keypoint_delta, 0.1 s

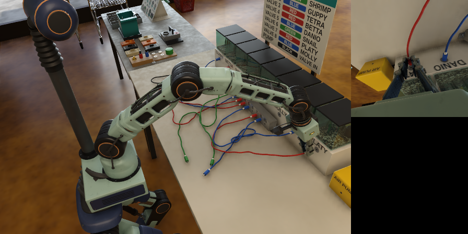R 409 826 757, 32 94 12, -34 -1 94, 13. Base. Camera 929, -7 63 77, 99 10 0

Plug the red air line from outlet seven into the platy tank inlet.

R505501500497499512505499488
